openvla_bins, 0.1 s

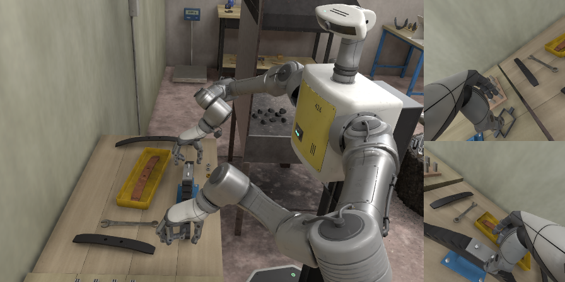R -90 75 1317, -5 85 52, -100 -3 -4, 54, tips 12 11 136, 23 93 137, 6 69 128, -12 75 128. L -81 260 927, -5 85 52, 100 3 4, 50, tips 13 -17 134, 26 -84 135, 7 -84 135, -11 -44 72. Base. Camera 939, 5 -85 -52

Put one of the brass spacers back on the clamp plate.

128 128 128 128 128 128 174 127 125 127 126 131 127 128 126 119 128 126 115 128 128 128 128 128 128 124 128 128 128 128 128 128 128 128 128 128 128 128 128 128 128
